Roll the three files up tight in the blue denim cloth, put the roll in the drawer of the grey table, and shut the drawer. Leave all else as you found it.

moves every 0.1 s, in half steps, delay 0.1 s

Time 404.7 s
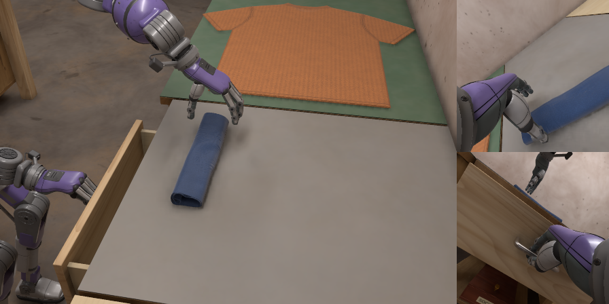C538 R414701452554584491583446485000t517548621i524557626m504552625r487559622e335642399 L491651474501600500402501517090t515505624i521401625m504401625r487400622e419600539

R416496517
R416496517
R414496517
R416496517
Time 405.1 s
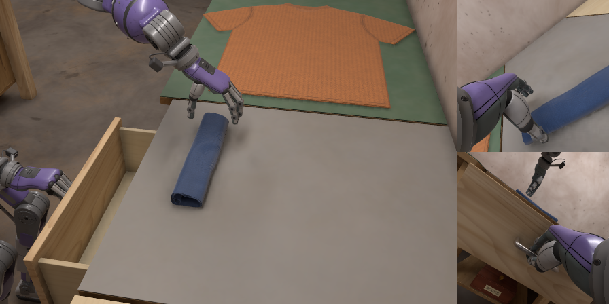C538 R400701455554584491583445486000t517548621i524557626m504552625r487559622e326642399 L491651474501600500402501517090t515505624i521401625m504401625r487400622e419600539

R420496516e464498502
R429496514
R445496512
R463496508
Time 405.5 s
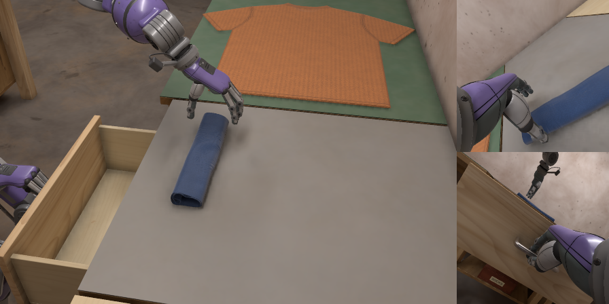C538 R387701457554584491582445486000t516548621i524557626m504552625r487559622e321642400 L490651474501600500402501517090t515505624i521401625m504401625r487400622e419600539

hold
hold
Rt503524486i496477489m501490495
Rt502519490i496483492m501493496r501495498
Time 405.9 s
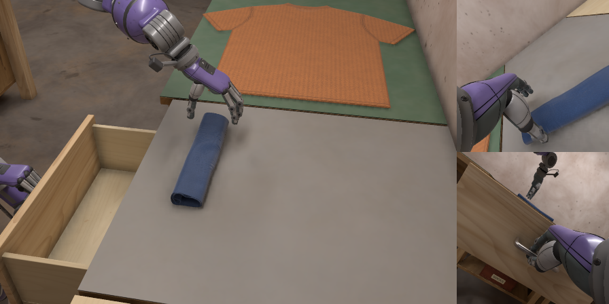C538 R385701458554584491583445486000t516548621i523557626m504552625r487558622e320642400 L490651474501600500402501517090t515505624i521401625m504401625r487400622e419600539

R490496504t501507497i499494498m500497499r500498499
Rt501499500i502500500m499500500r500501500
R492494501t501498500i502501500m500501500r500501500
R494492501t500498500i501501500m500501499r500501500
